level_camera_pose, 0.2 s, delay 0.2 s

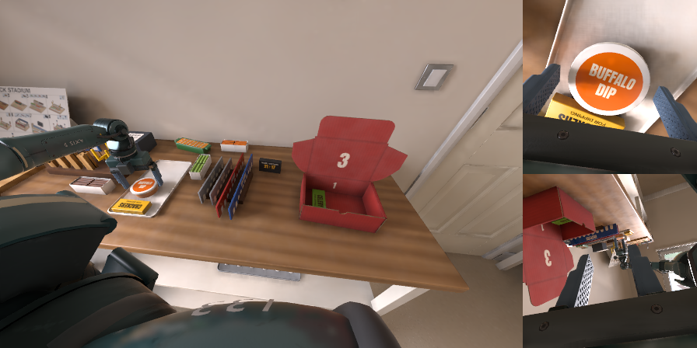R 466 272 126, -81 51 30, -35 0 -94, 40. L -428 432 461, 0 100 -1, 99 0 13, 106. Base. Head 27 40. Camera 475, 0 64 77, 100 0 0
R617568281419551530465500406040 L393608365500600499599500513106 B500500500 E500500

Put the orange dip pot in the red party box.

R616568281 L393612365500600499599500513106
